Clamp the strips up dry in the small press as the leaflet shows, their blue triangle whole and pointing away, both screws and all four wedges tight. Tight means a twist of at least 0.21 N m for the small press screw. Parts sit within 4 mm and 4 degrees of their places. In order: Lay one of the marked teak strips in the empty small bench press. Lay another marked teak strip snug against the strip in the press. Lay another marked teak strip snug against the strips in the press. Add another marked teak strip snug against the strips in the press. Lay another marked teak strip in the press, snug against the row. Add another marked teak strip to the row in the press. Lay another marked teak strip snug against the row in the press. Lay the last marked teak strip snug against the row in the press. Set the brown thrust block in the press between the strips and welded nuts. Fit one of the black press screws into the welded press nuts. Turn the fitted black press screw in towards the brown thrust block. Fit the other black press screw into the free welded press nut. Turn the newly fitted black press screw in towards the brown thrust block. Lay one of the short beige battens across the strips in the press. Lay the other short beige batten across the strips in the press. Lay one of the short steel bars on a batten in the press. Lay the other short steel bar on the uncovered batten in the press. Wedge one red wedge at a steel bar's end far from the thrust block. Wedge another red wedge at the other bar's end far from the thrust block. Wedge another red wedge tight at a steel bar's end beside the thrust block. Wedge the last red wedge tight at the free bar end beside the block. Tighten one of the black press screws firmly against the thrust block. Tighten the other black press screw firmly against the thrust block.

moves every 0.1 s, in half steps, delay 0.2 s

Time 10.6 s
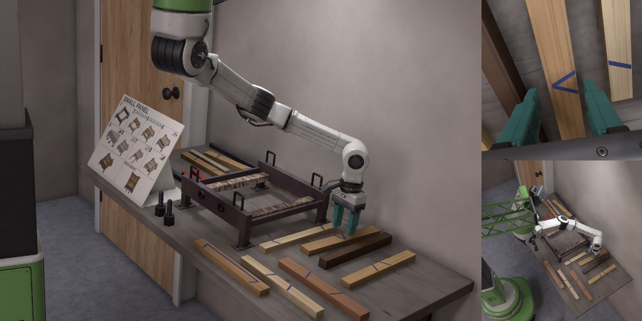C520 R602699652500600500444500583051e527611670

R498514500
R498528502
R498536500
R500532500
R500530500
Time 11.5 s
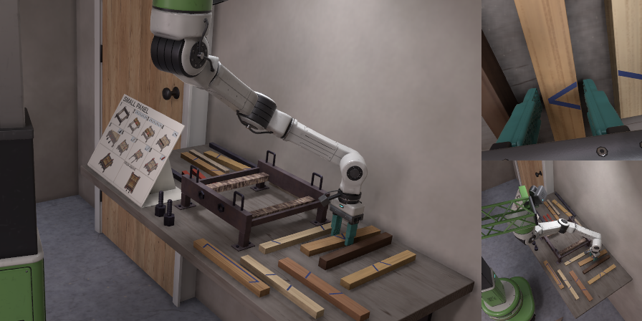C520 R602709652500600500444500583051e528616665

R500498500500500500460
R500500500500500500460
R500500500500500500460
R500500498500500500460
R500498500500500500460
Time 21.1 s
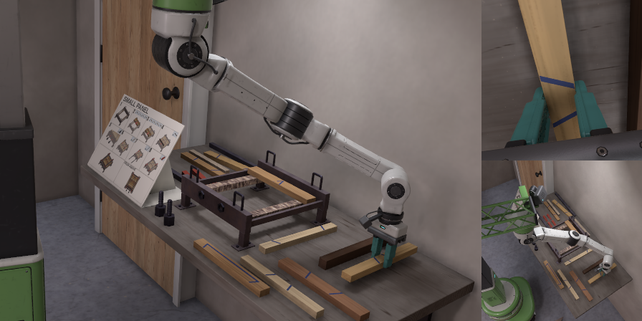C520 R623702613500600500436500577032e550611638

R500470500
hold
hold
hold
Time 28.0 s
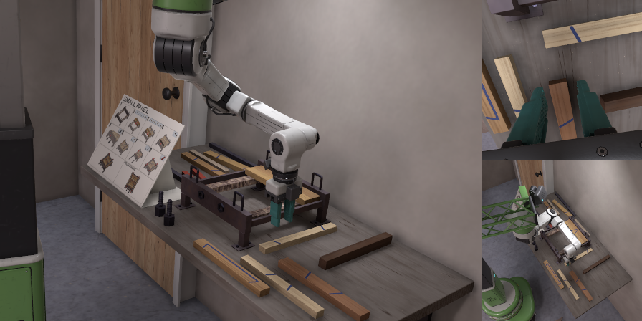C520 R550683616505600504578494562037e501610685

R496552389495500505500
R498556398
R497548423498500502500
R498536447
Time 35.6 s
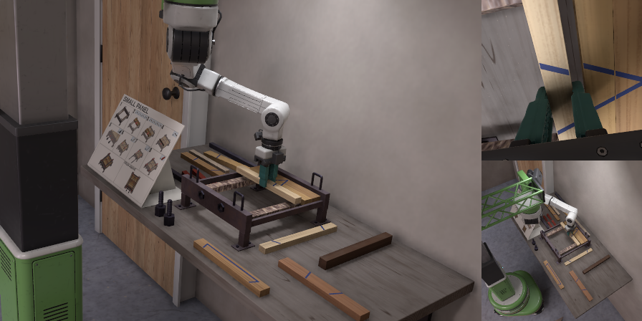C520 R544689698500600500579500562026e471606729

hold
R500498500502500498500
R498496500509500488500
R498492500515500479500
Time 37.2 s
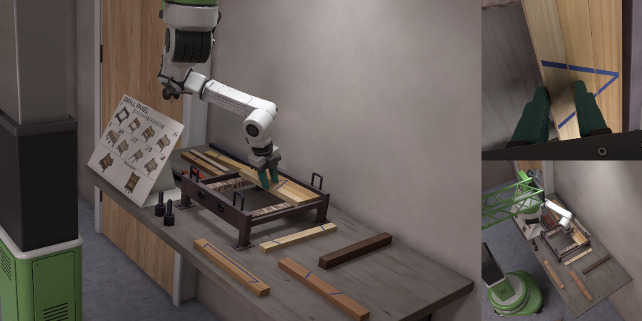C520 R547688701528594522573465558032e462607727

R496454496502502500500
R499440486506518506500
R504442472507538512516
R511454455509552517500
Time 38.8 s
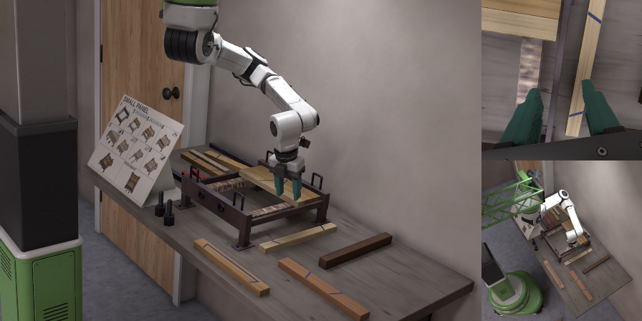C520 R559678652516598513577496437047e529595717

R526526401503562512500
R526526403503562512500
R526528401501562510500
R524528403501564510500e559502407
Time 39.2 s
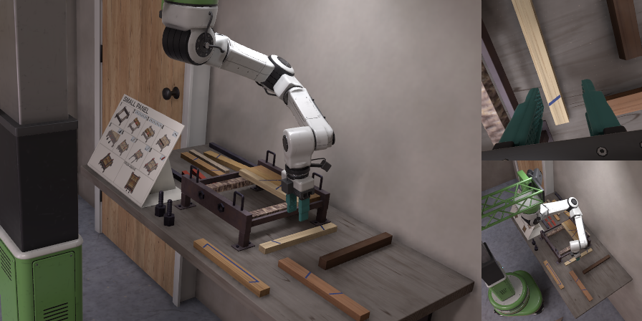C520 R565684631512599510542504409047e547596699

R524528405499564510500e552502407
R525528407499564510500
R523530409499562510500
R521528413500564508500
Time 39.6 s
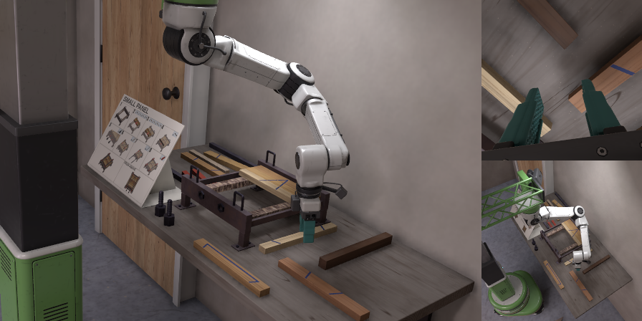C520 R569689613508599507502507400047e556597684

R521528417498564508500
R521526423496564508500
R518522433496562506500
R511516449496558506500
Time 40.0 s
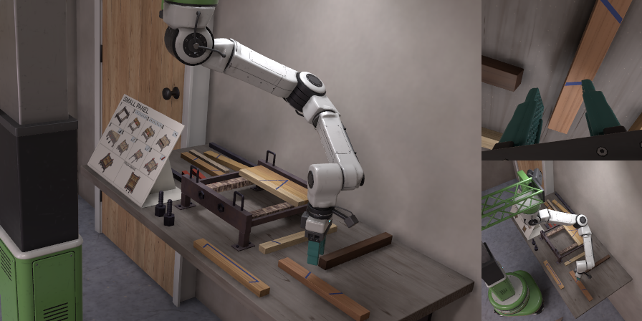C520 R574696593503600503452505412047e562601662

R506512466496550504500e504502466
R505506484498530502500
R502500496
hold
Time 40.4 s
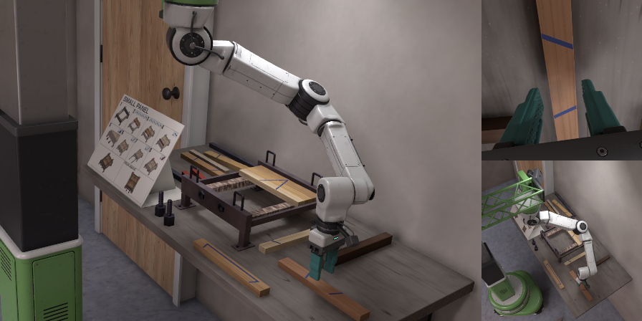C520 R577700583500600500423500436047e563601654

hold
hold
R500500500
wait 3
R500516502
R500530502
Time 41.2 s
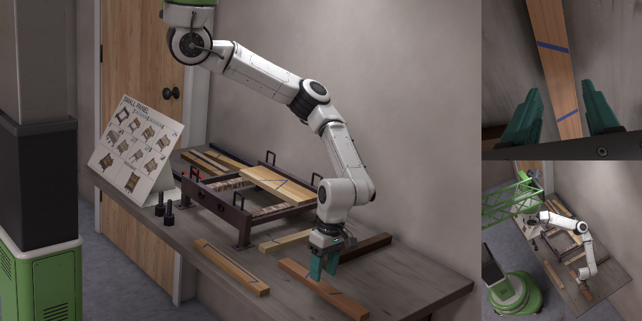C520 R577700583500600500422500438047e563601654

R498536502
R498532502
R500530502
R502526500
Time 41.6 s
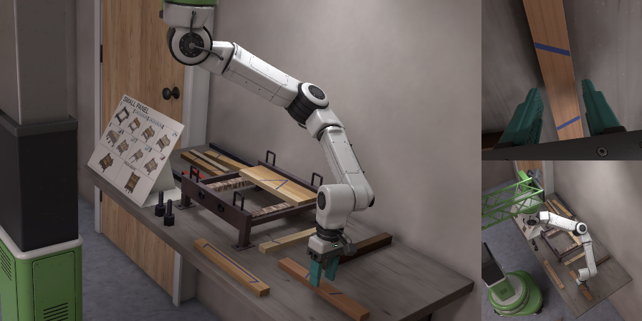C520 R577706583500600500422500438047e561606653

hold
R500504500
hold
R498500500500500500460
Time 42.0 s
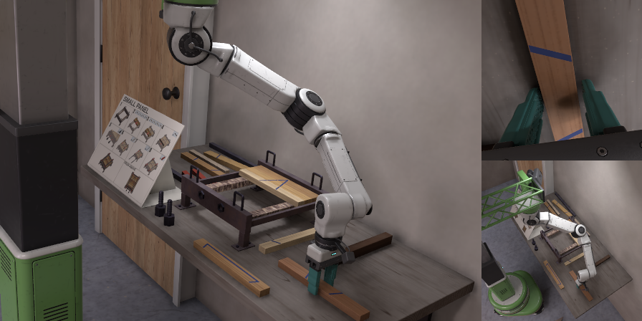C520 R577710583500600500422500438047e560608652

R498500500500500500460
R500500500500500500460
R500498500500500500460
R500498500500500500464
hold
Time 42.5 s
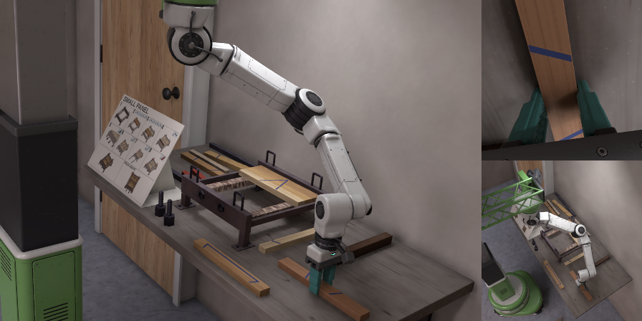C520 R577710583500600500422500438036e560608652

R500486500
R500466500
R502442498e515464515
R500422498e521448517
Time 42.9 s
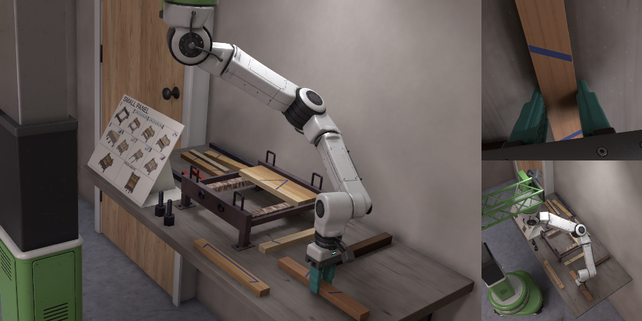C520 R577707583500600500422500438035e561606653

R500420500
R498434500
R500458500
R500480500
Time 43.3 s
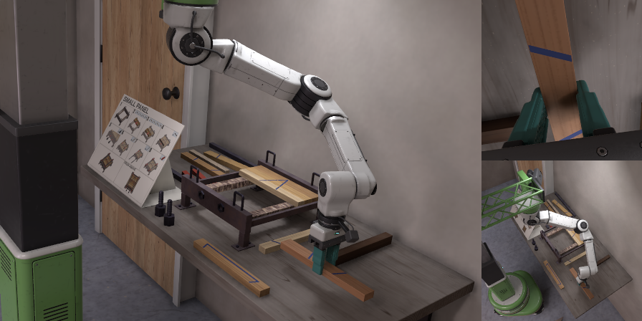C520 R577692583500600500422501438035e564597656

hold
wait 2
R500500498
R500500496 B501501500
R500498492 B501503500
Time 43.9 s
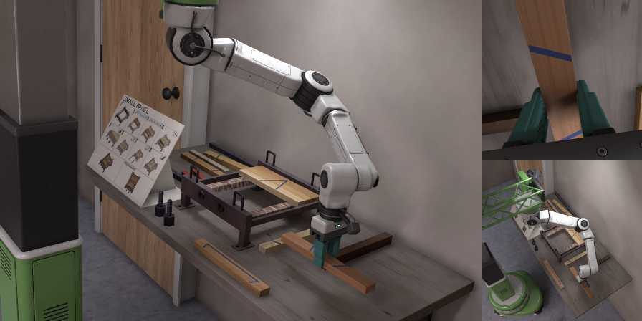C520 R577690583500600500422500438035e565596657

R503498490 B502505500
R503498486 B503507501
R505500482 B503508501
R505498480 B503509500
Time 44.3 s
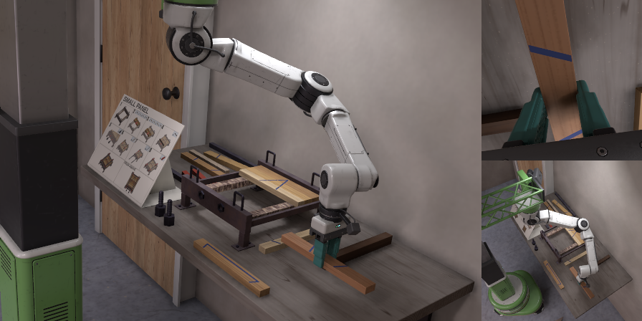C520 R577690583500600500422500438035e565596657

R505498476 B504510500
R508498474 B505511500
R508498472 B505512500
R508498470 B505513500
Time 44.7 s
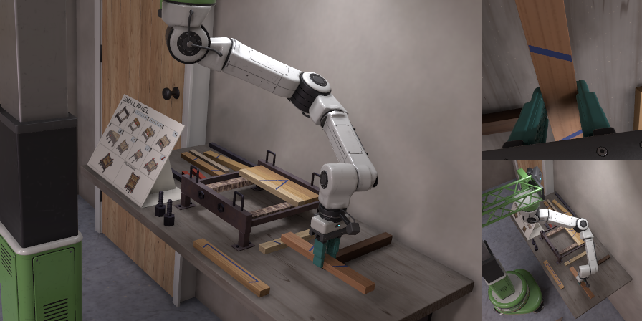C520 R577690583500600500422500438035e563597657

R508498470 B506514500
R508500468e500498466 B506515500
R508500466e500498464 B506515501
R510498467e498500466 B506515501
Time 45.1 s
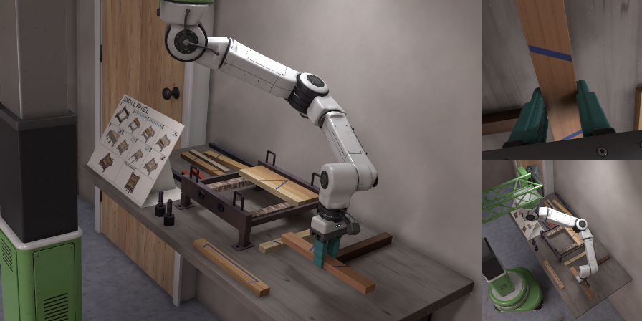C520 R577690583500600500422500438035e562598657

R510498469e498502468 B506515500
R508498468498502500500 B506515500
R508498466 B506514500
R508498468500500500500 B506514500
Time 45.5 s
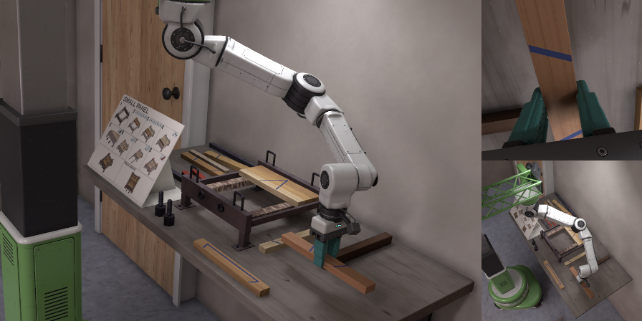C520 R577690584500600500422500438035e559598657

R508498470 B506513500
R508498474 B505512501
R508498474 B505511501
R505498478 B504510500
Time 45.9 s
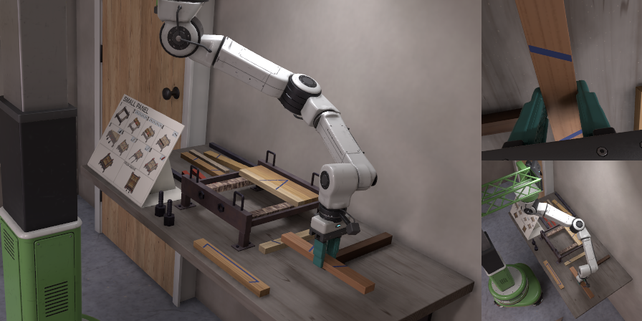C520 R577690584500600500422500438035e556599656

R505498480 B504509500
R505500482 B503508500
R503500486 B502506500
R501498490 B502504500
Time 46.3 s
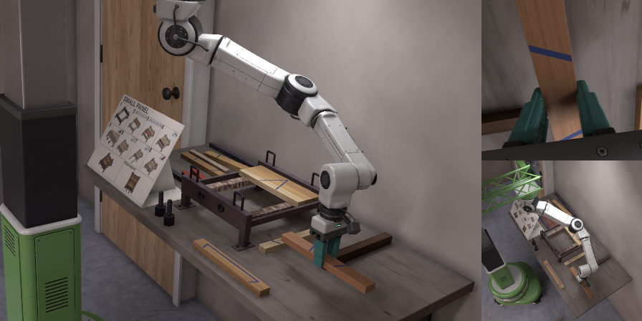C520 R577690584500600500422500438035e553599656

R502498494 B501503500
hold
R498498498
hold
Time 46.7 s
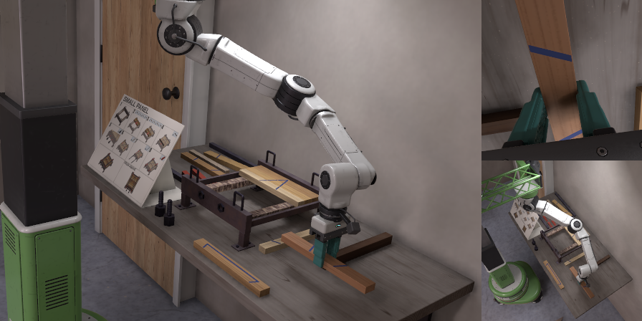C520 R577690584500600500422500438035e553599656

hold
R495496512500478500500
R490494525500456500500
R485490545500442500500
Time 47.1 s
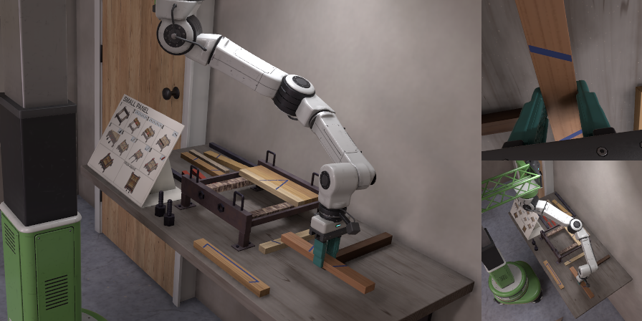C520 R577690584500600500423500437035e553599657

R478488559500438500500e514494569
R476486569500438500500e513490579
R473484574502438502500e507494583
R471484580502436502500e503494586
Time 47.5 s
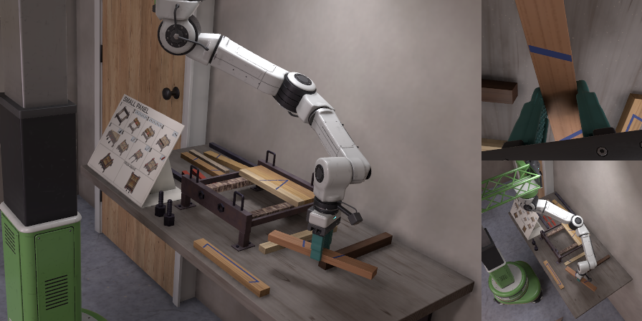C520 R574688592500600500450500413035e554599666

R469484584500436500500e498494590
R469482586500436500500e494492594
R468482588502436500500
R468482590502436502500
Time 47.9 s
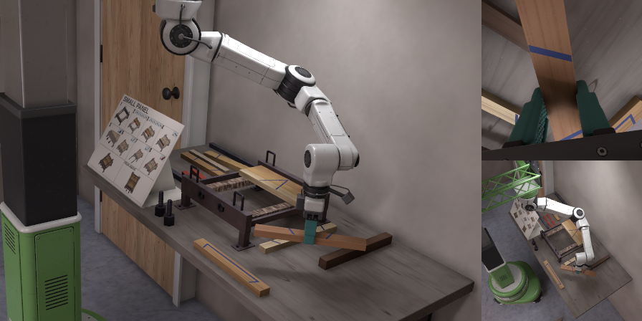C520 R568685608500600500493500400035e555597685

R466482592500436502500
R466482592500436500500e468496596
R466482590502438500500
R468482590502438500500
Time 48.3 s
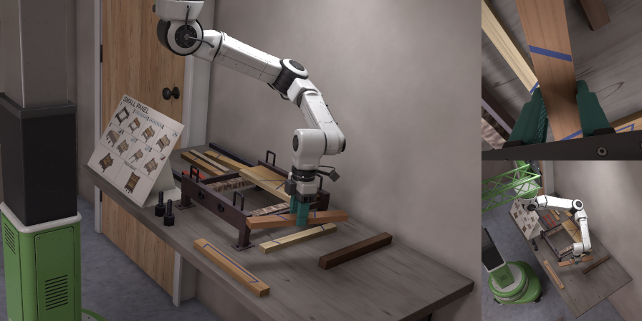C520 R560681629500600500544500410035e549597710

R468482592500436502500
R466482592500436500500
R466482592502436500500e434498586
R466482590502438500500e431494582
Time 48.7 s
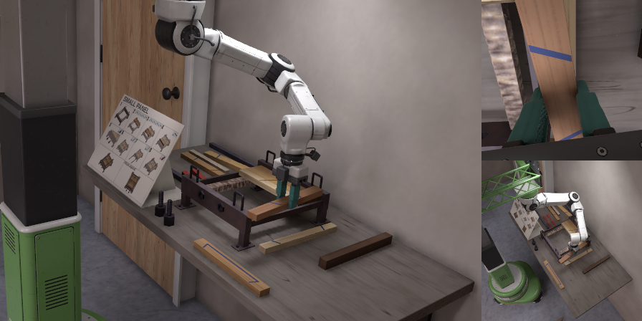C520 R554678646500600500576500435035e542597725

R468484588500438502500e425492577
R469484586500436502500
R471484584500436500500
R471484580502438500500
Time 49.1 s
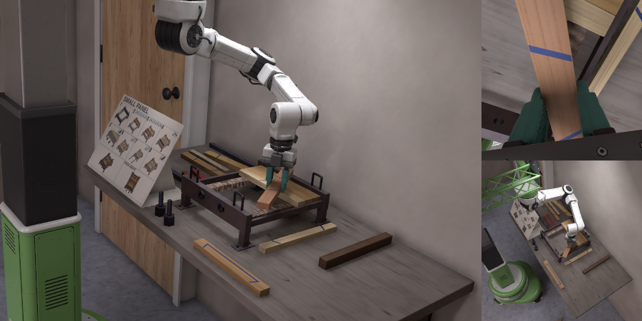C520 R546674667500600500598500481035e522596746

R471484576502438500500
R476486571502438500500
R478486563500438500500
R483490547500444500500
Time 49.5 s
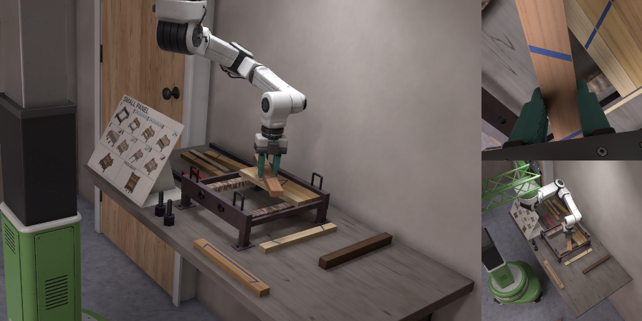C520 R540671684500600500596500527035e503596758

R488494531500452500500
R495496516502470500500
hold
hold
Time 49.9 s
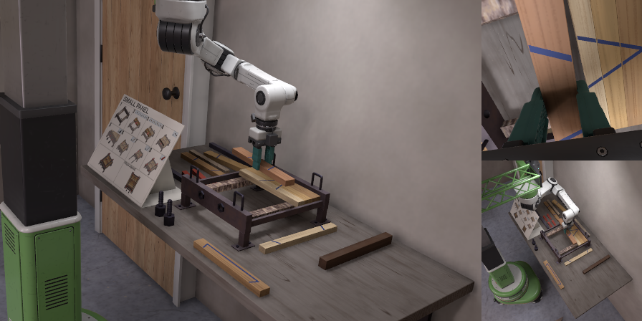C520 R537670693500600500579500561035e492598761

R500500498
hold
hold
hold
R500498498
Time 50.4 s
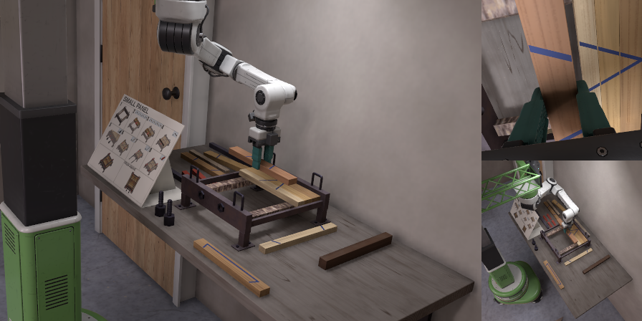C520 R537670693500600501578500562035e492598761

hold
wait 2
R500518500
R500540500
R500560500e494524494
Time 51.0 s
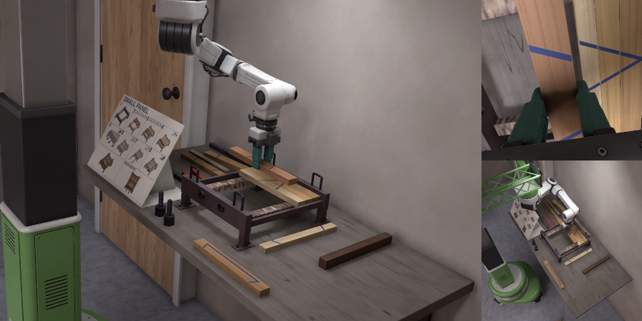C520 R537670693500600501578500562035e493598761

R500568502e497526490
R500562502
R500550500
R500538500
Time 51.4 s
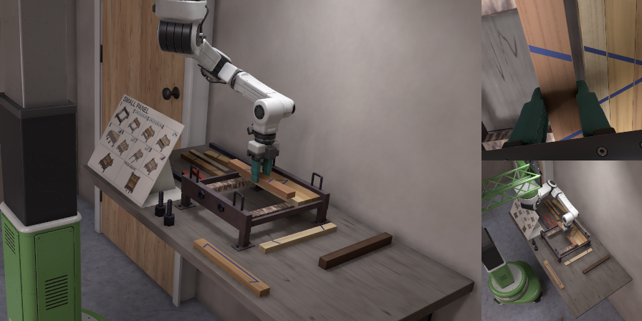C520 R537684693500600501578500562035e492604758

R500530500500500500510
R498516500498500500505
hold
R500500500500500500500
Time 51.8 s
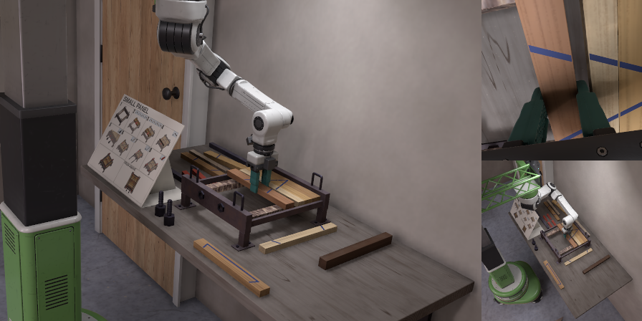C520 R537691693499600501578500562036e491607757

hold
hold
R500498500502500498500
R500492500511500487500
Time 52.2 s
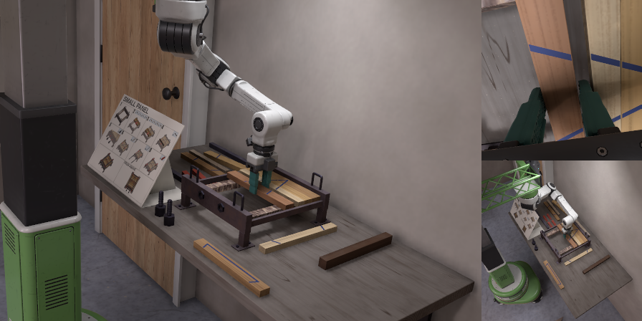C520 R537691693500600500578500562040e491608757

R498486500520500475500
R498482498522500471500
R500484500520500473500
R508488504513500481500
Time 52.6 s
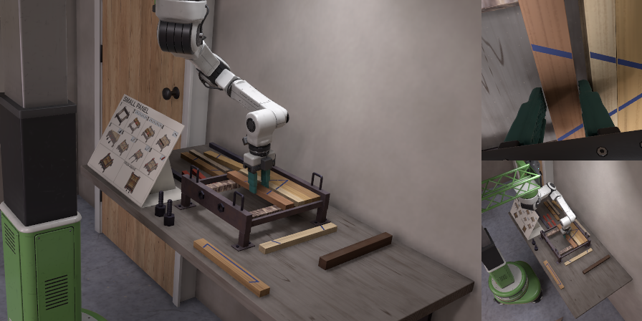C520 R537689693513598511577482561040e491608757

R513494511
R519498515
R519500515
hold
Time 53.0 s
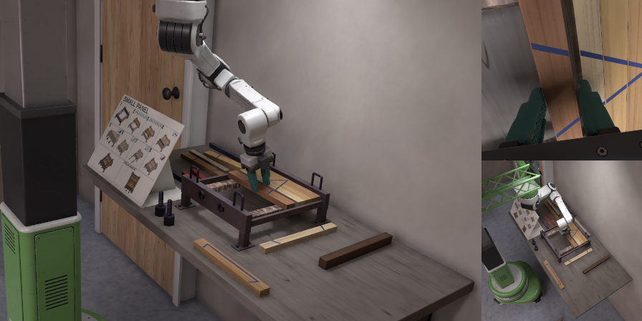C520 R540687695522596517575472560040e491608757

R504500502
hold
hold
R500486500
R498472498
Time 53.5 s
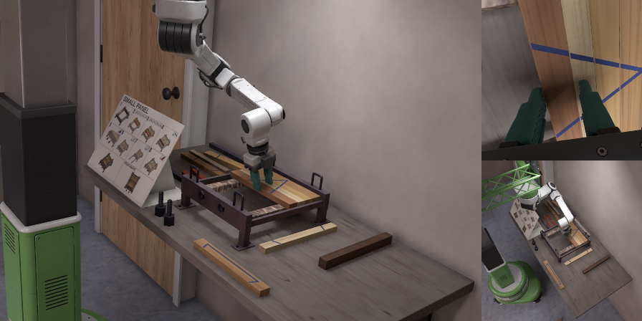C520 R541687696521596517576473560041e492607757

R498464498
R498468498
R498480500
hold
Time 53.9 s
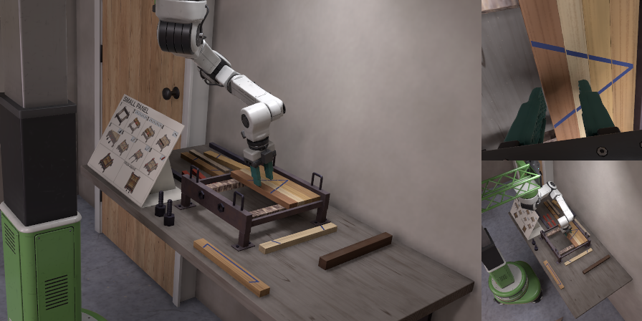C520 R540681696522596517575473560040e492605758

hold
hold
Re518484501
Re540460505
Re558442502
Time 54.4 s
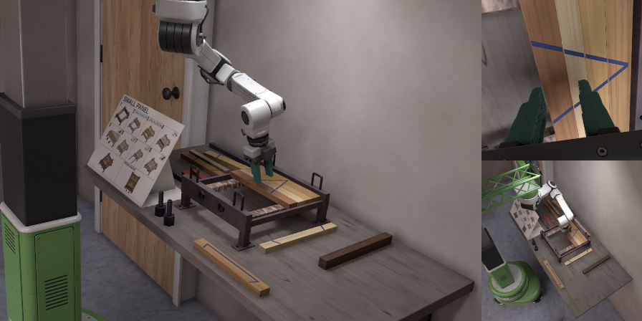C520 R540681696522596517575473560040e492604758

Re560438500
Re563438494
Re559442490
hold
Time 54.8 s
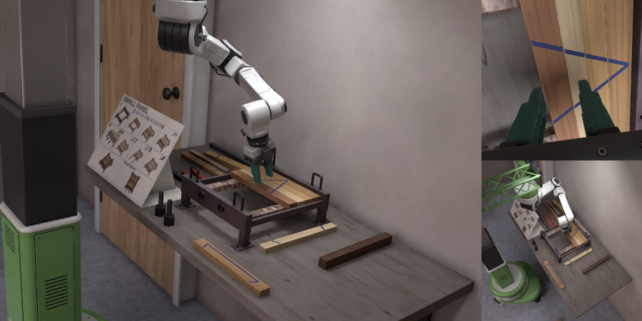C520 R540681696522596517575472560040e502594759

hold
hold
R495498510494478498500e477506509
R487498519488456497500e449514521
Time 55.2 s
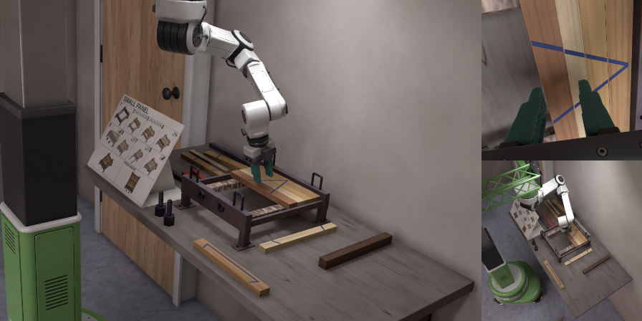C520 R540681696522596517575472560040e509587758

R478498535484444495500e418518529
R473498544484440495500e402514532
R467498554484438495500e392508529
R464498560486438495500
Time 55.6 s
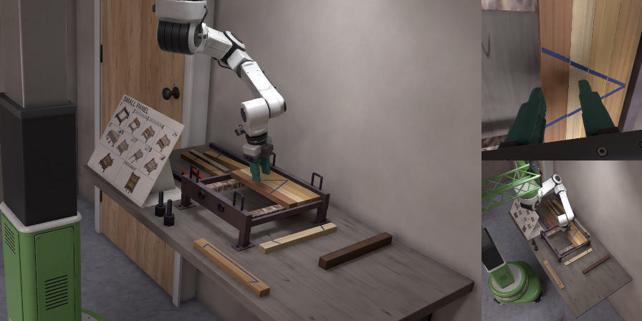C520 R537680701519597515553477582040e494590763

R462498564486438495500
R460498566486438495500
R458500569486438497500
R458500569486438497500
